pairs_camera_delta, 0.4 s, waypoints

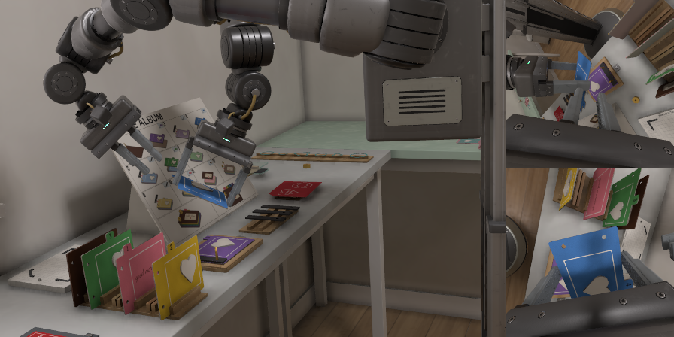R -93 40 1311, -40 91 12, -91 -38 -15, 99. L -192 -13 1278, 68 66 31, -71 70 9, 24. Base. Camera 499, -8 -97 -24

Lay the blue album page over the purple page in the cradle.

R: position x=+5 y=+48 z=+42 rotation rx=+0.3 ry=+22.6 rz=-13.0 grip=-4 | L: position x=-32 y=+33 z=-28 rotation rx=+2.6 ry=+11.4 rz=+22.8 | base forward=+0 left=+0 turn_left=+0.0
